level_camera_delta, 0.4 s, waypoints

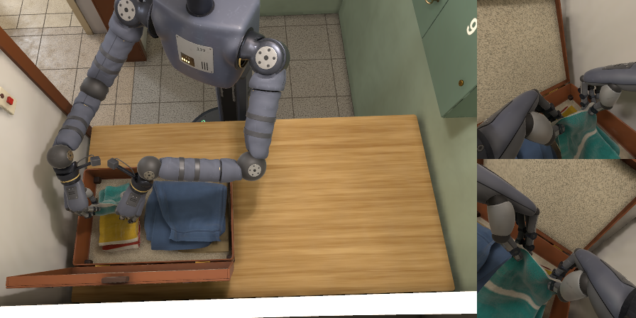R -505 1208 285, 14 99 -5, 8 -6 -99, 2, tips 17 36 125, 22 53 126, 6 54 125, -13 48 122, -27 49 109. L -416 1192 281, -48 87 9, 23 3 97, 2, tips 15 -34 124, 22 -51 126, 3 -52 127, -13 -47 122, -28 -82 110. Base. Camera 1402, -2 94 35, 100 2 0

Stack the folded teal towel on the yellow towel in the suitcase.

R501549458505502507498t504545473i496471485m499487493r500499499l500501500 L503559454505498504498t507456474i496528485m502514491r500500499l500499500 B500500500
